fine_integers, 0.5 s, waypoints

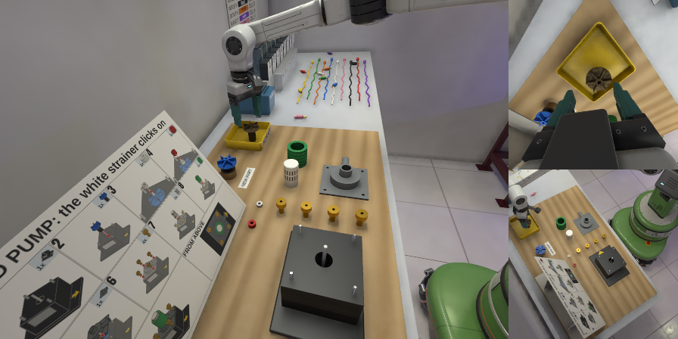R 908 -270 109, 0 0 -100, -61 -79 0, 72. Base. Camera 691 446 494, 23 -74 -63, -97 -21 -10
90788,-26996,10949,29710,-10151,17,7207,0,0,0

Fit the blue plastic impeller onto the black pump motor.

92610,-15164,13332,31082,-4602,1,7207,0,2,-2
